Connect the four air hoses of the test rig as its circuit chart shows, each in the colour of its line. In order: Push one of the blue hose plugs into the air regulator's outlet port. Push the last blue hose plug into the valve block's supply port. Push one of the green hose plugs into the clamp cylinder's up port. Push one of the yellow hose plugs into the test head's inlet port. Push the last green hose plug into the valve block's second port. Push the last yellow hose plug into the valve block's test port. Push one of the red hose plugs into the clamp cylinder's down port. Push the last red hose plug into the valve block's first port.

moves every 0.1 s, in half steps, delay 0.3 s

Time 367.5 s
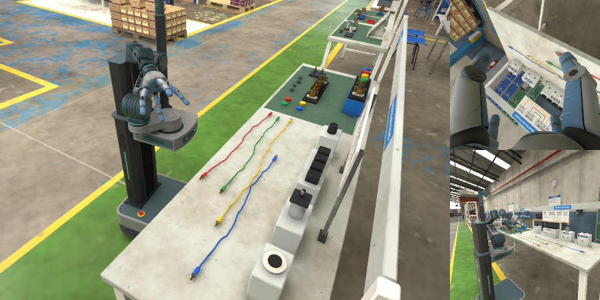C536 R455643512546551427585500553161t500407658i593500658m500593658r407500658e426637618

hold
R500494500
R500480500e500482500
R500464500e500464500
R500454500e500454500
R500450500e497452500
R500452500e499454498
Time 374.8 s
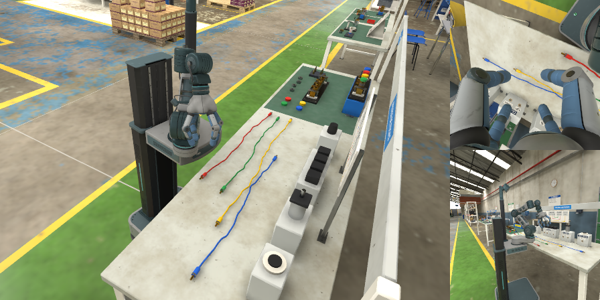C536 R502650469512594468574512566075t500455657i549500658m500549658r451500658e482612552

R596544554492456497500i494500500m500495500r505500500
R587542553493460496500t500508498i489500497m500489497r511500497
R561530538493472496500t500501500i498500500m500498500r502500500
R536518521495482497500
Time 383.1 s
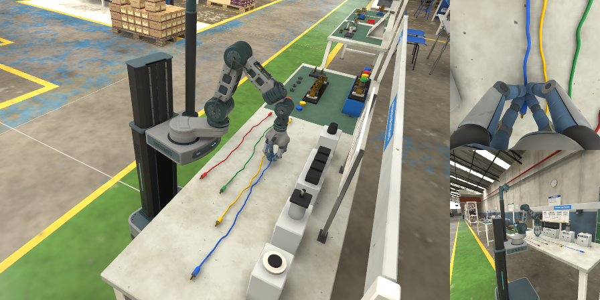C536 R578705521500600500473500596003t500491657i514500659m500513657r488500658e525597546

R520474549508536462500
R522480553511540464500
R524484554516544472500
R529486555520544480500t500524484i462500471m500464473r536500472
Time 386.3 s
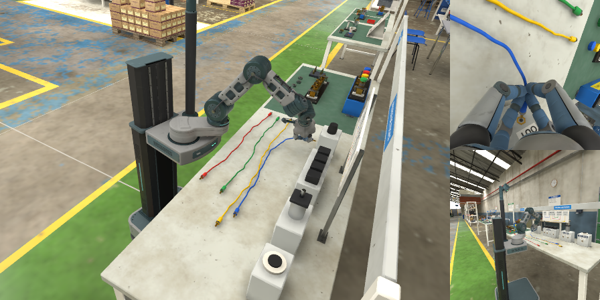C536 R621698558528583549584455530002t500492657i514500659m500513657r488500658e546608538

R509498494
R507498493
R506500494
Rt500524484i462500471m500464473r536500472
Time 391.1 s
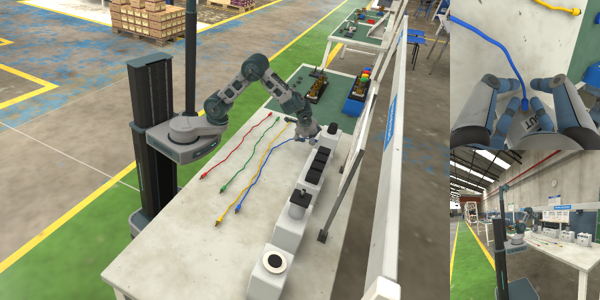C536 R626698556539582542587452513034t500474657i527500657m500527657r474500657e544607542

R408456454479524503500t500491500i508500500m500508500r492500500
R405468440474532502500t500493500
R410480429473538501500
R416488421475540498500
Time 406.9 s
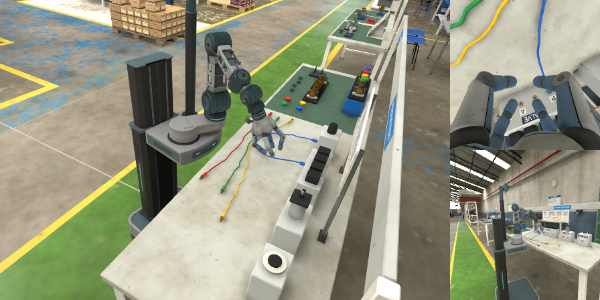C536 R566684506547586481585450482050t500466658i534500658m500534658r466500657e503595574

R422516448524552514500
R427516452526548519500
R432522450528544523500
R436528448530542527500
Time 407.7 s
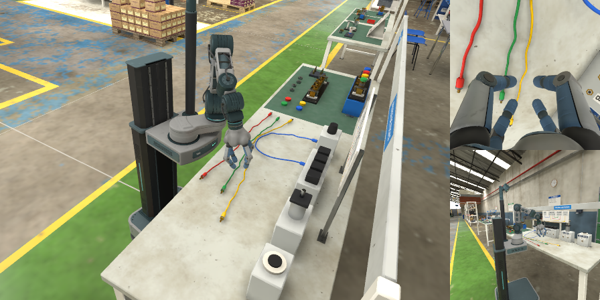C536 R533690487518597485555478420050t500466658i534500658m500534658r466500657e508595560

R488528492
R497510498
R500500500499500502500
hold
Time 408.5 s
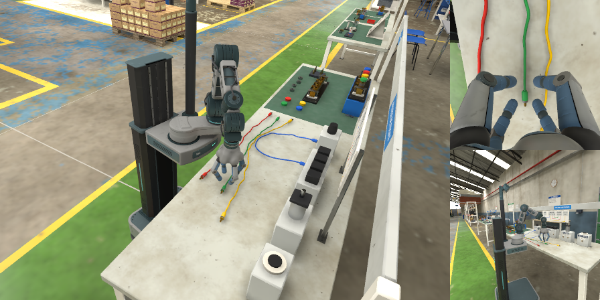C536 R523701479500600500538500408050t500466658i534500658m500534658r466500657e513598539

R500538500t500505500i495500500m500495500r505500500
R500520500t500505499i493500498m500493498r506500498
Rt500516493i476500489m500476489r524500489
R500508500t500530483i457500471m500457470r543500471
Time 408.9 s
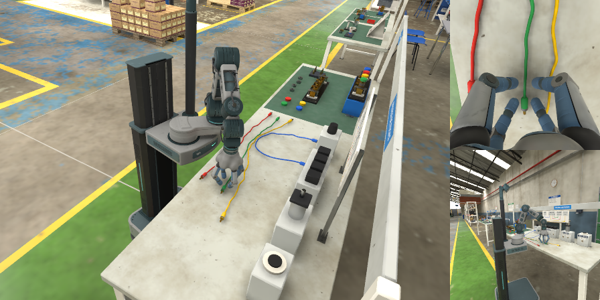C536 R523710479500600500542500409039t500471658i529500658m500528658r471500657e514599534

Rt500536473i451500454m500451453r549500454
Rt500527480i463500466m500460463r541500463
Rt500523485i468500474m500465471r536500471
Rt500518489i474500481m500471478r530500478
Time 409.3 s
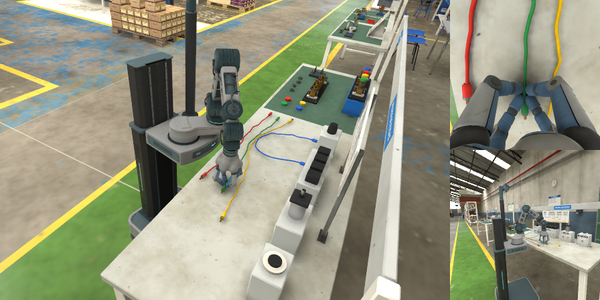C536 R523711479500600500542500409009t500485652i511500650m500513652r486500652e514600534

Rt500513493i480500487m500477485r524500485
R500496500t500510496i486500492m500482490r518500490
R500492500t500510495m500482489
R500482500i485500491m500481489r519500489
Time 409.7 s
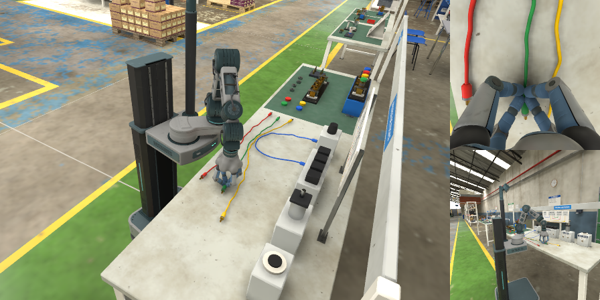C536 R523711479500600500542500409008t500485652i511500650m500512652r486500652e514600534

R498468499t500511494i484500490m500481488r520500488
R498468499
R500484500
hold
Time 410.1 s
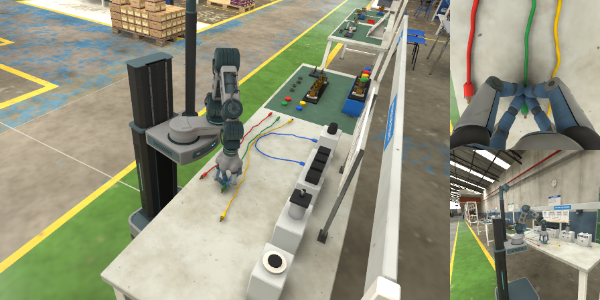C536 R523709479500600500541500409008t500485653i511500651m500512653r486500653e513599536

hold
hold
R503480492494494498500
R505462484489486495500
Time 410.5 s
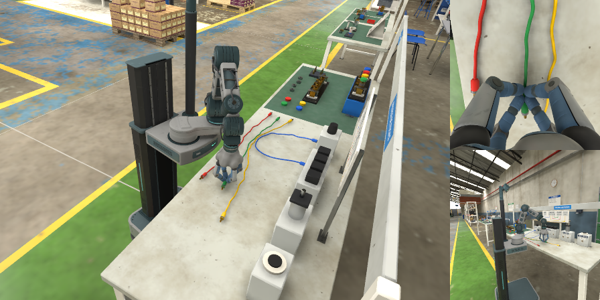C536 R523706479500600500542500409008t500485653i511500651m500512653r486500653e513598537

R509458475479476491500
R515464467472466488500
R518472459468460491500t500513493i481500488m500478486r523500486
R519478457470456495500t500517490i476500483m500473481r528500481
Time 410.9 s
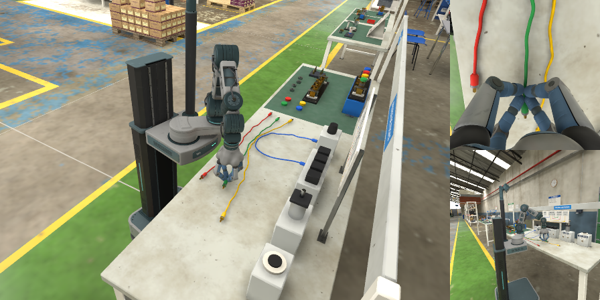C536 R524702478502600496546496411008t500485653i511500651m500512653r486500653e513597540

R523484455476452501500t500521487i471500478m500468475r533500475
R525488452480452508500t500525483i466500471m500463468r537500468
R527492451482452512500t500528479i463500465m500460462r541500462
R529494452485452516500t500531476i459500459m500456456r544500456
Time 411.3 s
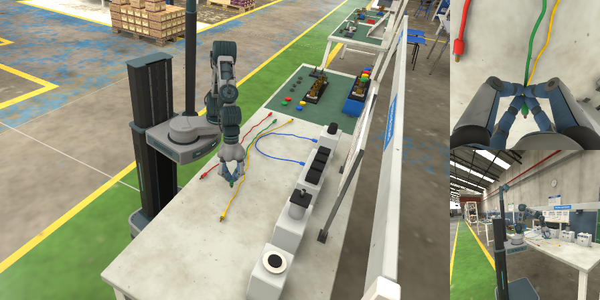C536 R528695469512597477568475431008t500485653i511500652m500512653r486500653e511596546

R528498454485452519500
R530502455485452519500
R531506456489456524500m500457456
R533508457492458531500
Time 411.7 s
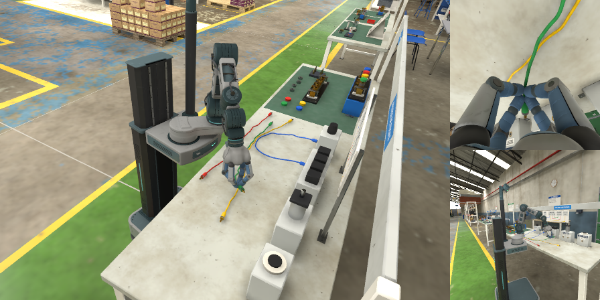C536 R533693459514594469589475463007t500486653i511500652m500512653r486500653e512597541

R536512459492462538500
R539514463492466541500
R544514466494470542500e561538466
R544514469495476540500
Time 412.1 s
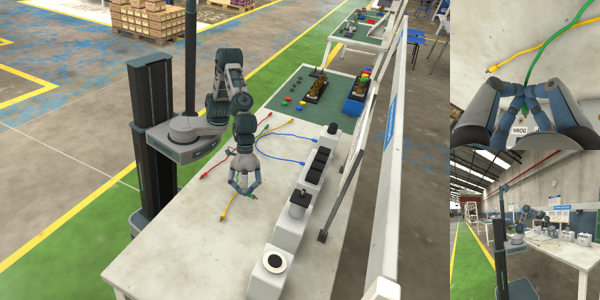C536 R541694448506594465600494500007t500486653i510500652m500512653r486500653e520601530

R544512476495486526500
R539508478
R520504487t500527481i463500467m500461464r541500464
Rt500523485i469500474m500466471r536500471
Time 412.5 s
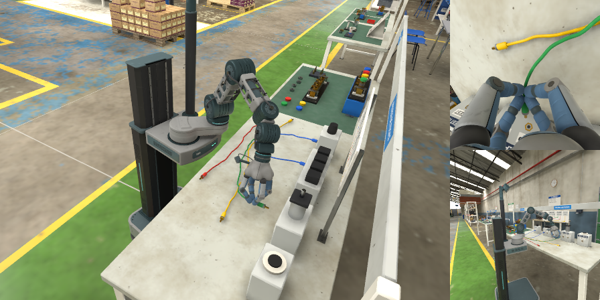C536 R549697441487591462595523521007t500486653i510500652m500512653r486500653e532608523

R500500500t500518489i474500481m500471479r530500479
Rt500513493i481500488m500478486r523500486
R501500498t500512494i483500490m500480488r521500488
R506500494i483500489m500480487r521500487
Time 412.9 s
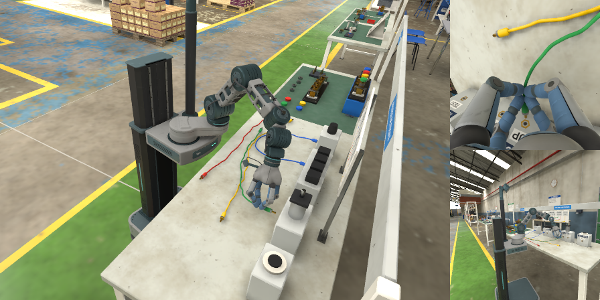C536 R553698438485591461595525521008t500486653i511500652m500512653r486500653e534610521

R514500490i482500489m500479487
R518502488500502500500t500513493r522500486
R517500489
R513500492i482500488m500479486
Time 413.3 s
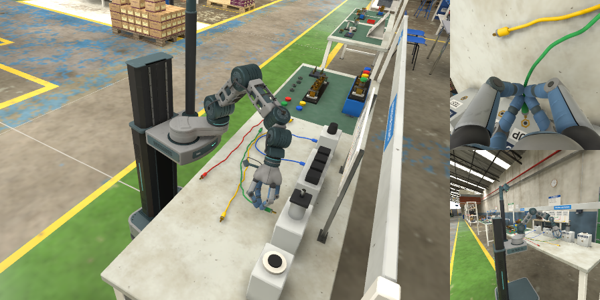C536 R554698438485591460595524521008t500485654i511500652m500512654r486500654e535610520

R509500494
R511500495
R511500495
R511500495
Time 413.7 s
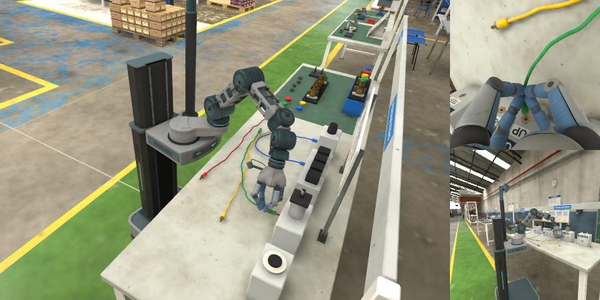C536 R557698435485591461595524520008t500485654i511500652m500512654r486500654e537612518

R509500497
R507498497
Rt500517490i476500483m500473481r528500481
Rt500521487i471500478m500468476r533500476
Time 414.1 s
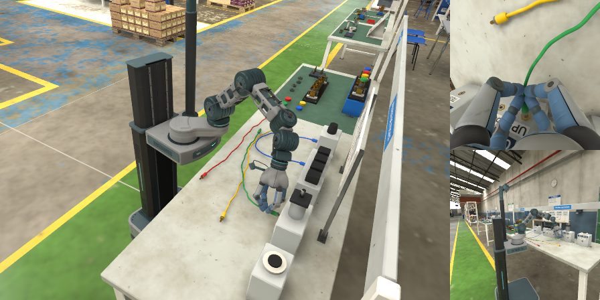C536 R559699435485591461595524520008t500485654i511500652m500512654r486500654e538612517

Rt500524483i467500472m500464470r537500470
R506500499499498497500t500529478i461500463m500458460r543500460
R509500497498494496500t500532475i458500457m500455454r546500454
R512498493496490495500
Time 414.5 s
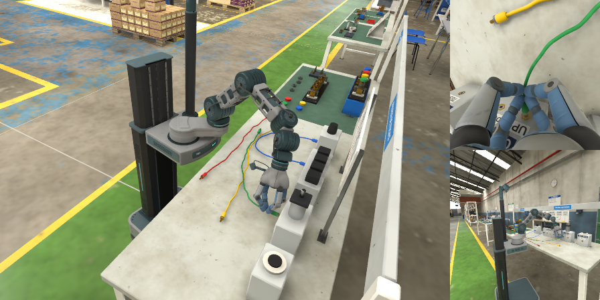C536 R559698434485591461595525520008t500485654i511500652m500512654r486500654e538613517

R516500494497488493500
R516500494497490493500
R519498493496492495500t500532474
R523498494
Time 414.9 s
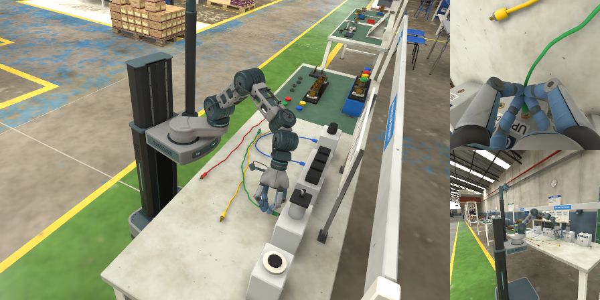C536 R560698434488590459595523522007t500486654i510500652m500512654r486500654e537612517

R529498493
R534498491
R534498491
Rm500456454
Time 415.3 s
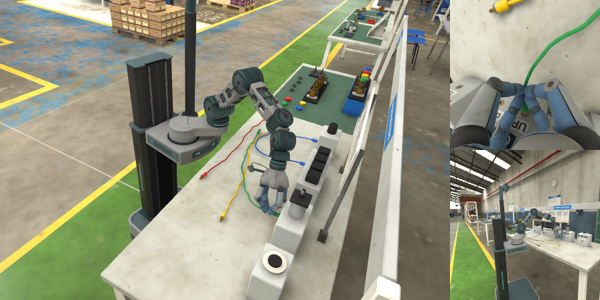C536 R561699433491590458595521525007t500486654i510500652m500511654r486500654e536612517

R526500493
hold
R523500494
R515500495
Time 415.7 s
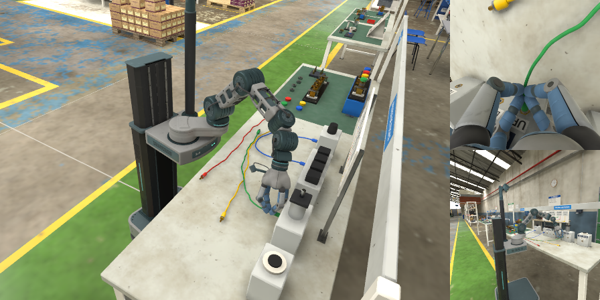C536 R562699433491590458595521525007t500486654i510500652m500511654r486500654e537612517

R503500499
R496500502
R491502503
hold
R494500501t500529479i462500465m500459462r542500462
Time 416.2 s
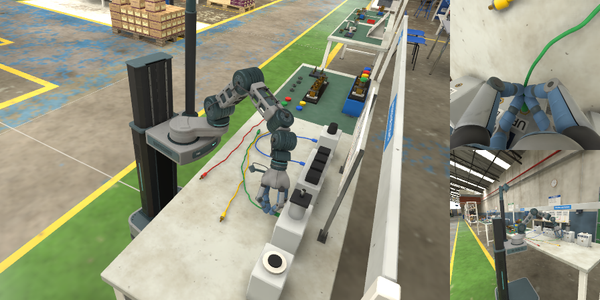C536 R562699433492590457594521526007t500486654i510500652m500511654r486500654e536611518

R494500501t500526482i465500470m500463467r539500467
Rt500529478i461500463m500459460r543500460
Rt500532475i458500457m500456454r546500454
R496500499
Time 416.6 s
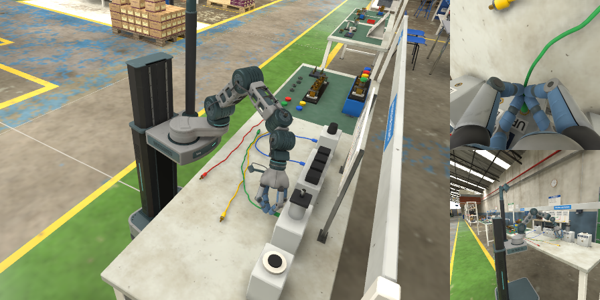C536 R561699433493590457594520527007t500486654i510500652m500511654r486500654e535611518

R498500499i459500458m500456455
Rt500523484i468500473m500466470r536500470
R499500502t500504497i492500495m500491493r512500493
Rt500490503i513500504m500512503r491500502
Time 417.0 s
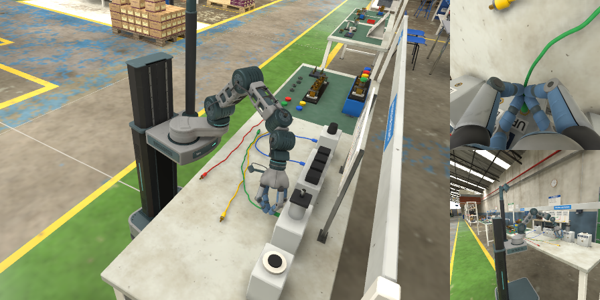C536 R561699433493590457594520527007t500486654i510500652m500511654r486500654e535611518

Rt500487504i517500505m500516504r487500504
Rt500486505i520500507m500518505r485500505
Rt500494502i516500505m500510503r490500503
Rt500499500i505500502m500503501r497500501
Ri498500500m500499500r501500500
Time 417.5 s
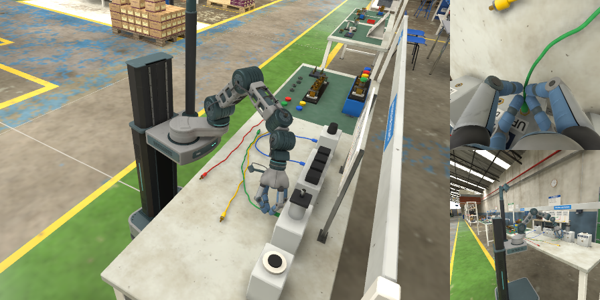C536 R561699433493590457594520527027t500476657i521500656m500522656r478500656e535611518

Rt500501500i496500499
Rt500501500
hold
hold
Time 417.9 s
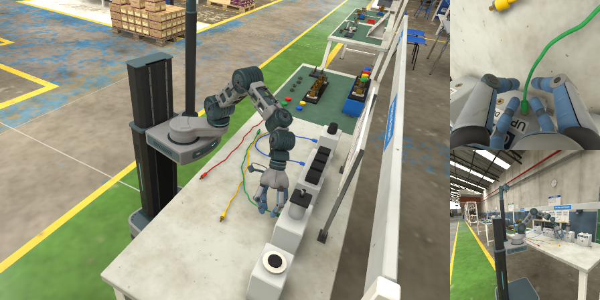C536 R561699433493590457594520527035t500473658i527500658m500527658r473500658e535611518

R480486516501500498500
R464472529502504494500
R460462531504514479500
R466464523507524464500t500495500i505500500m500505500r495500500
R465468517508532459500t500492500i508500500m500508500r492500500
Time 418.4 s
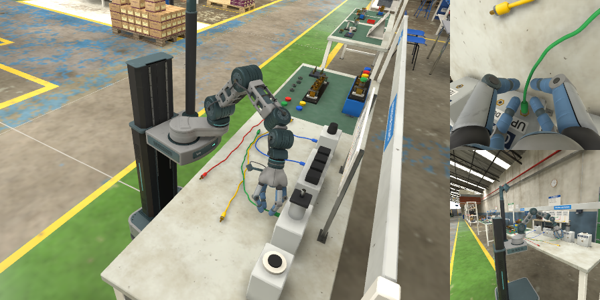C536 R557696436494590458595518526034t500474658i527500658m500527658r473500658e532608522

R461470515509536461500
R457474515510540463500
R452480511511544469500
R450484510512546474500
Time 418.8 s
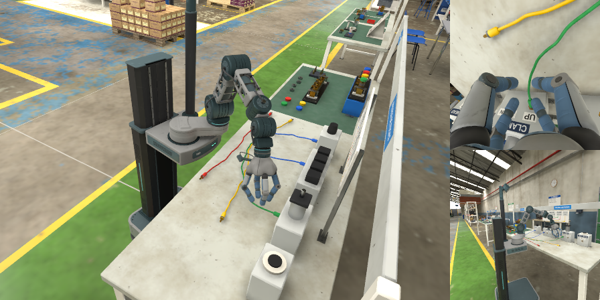C536 R550689441510592461599491505047t500467658i533500658m500533658r467500658e521601529

R448486509514548478500
R446492505515550481500
R446500502515550484500
R448510499518550488500
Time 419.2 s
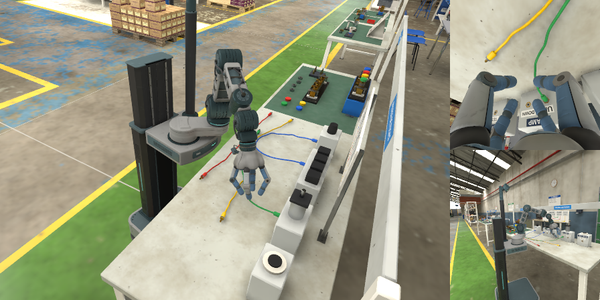C536 R540685443516592464591472470050t500466658i535500658m500535658r466500658e515599532

R452518497522548493500
R458528494527546499500
R467538492531544504500
R475544491533540508500e510532427
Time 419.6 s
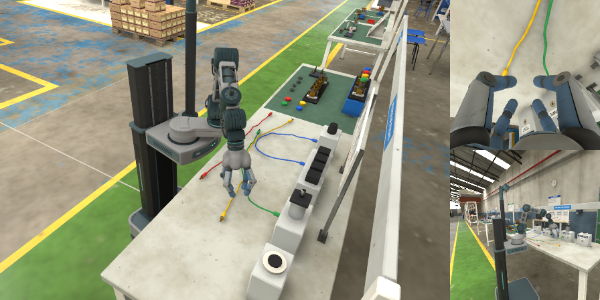C536 R529687444513595471571471436050t500466658i535500658m500535658r465500658e513598529

R484548492533534508500
R492544497526526508500
R497538498517516507500
R498522499508506503500
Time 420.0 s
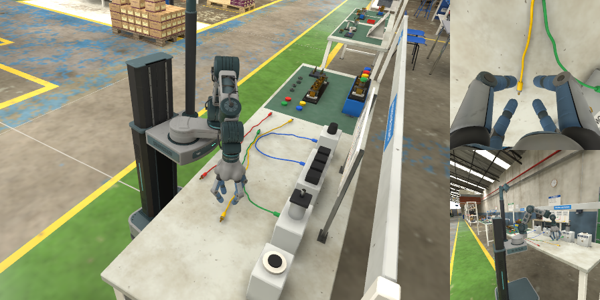C536 R523696443503600492548492413050t500466658i535500658m500535658r465500658e514604515

hold
R500500500500500500500
hold
R500504500t500506500i494500500m500494500r506500500
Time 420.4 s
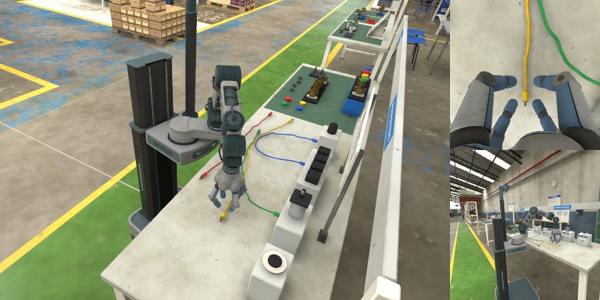C536 R522701443500600500542500409050t500466658i535500658m500535658r465500658e515607508

R502524501500502500500
R503546502500504500500t500506500i494500500m500494500r506500500
R504550501i497500499r503500499
R501540498t500510496i485500494m500486494r515500494
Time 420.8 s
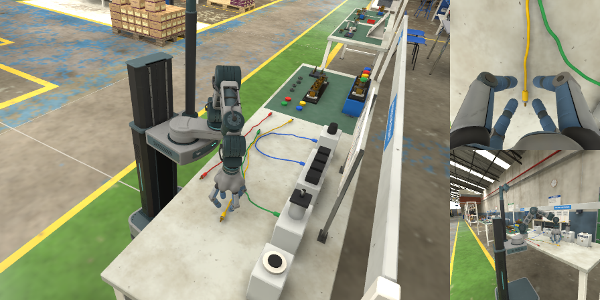C536 R522702443500600500542500409045t500469658i532500658m500532658r468500658e515607508

R500522500t500502499i497500499m500498499r503500499
Rt500509496i486500494m500486494r514500494
Rt500520489i470500481m500470481r530500481
Rt500533478i454500461m500454461r546500461
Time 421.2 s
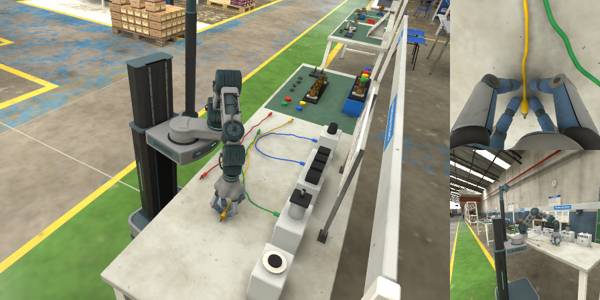C536 R523711443500600500540500408027t500477656i522500655m500523655r478500655e516610505

Rt500529478i460500462m500458460r542500460
Rt500526481i462500465m500460464r540500463
R500496500t500522486i466500473m500465472r535500471
R500490500t500517489i472500479m500471478r530500478
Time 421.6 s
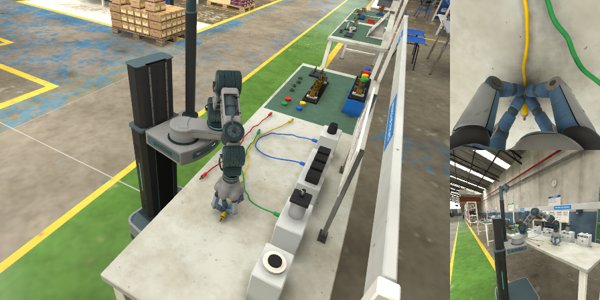C536 R523712443500600500540500409008t500486652i512500651m500513651r487500652e516610505

R500480500t500513493i478500486m500477485r524500485
R500468500t500509495i483500490m500482489r518500489
R500470500
R498484499t500510495r519500489
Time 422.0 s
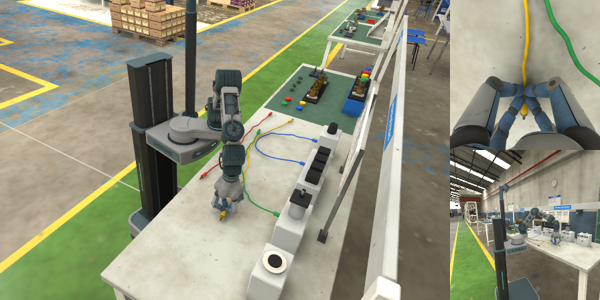C536 R523710443500600500540500409008t500486652i512500651m500513652r487500652e516609505

R500496500
hold
Rm500481489
Ri482500489
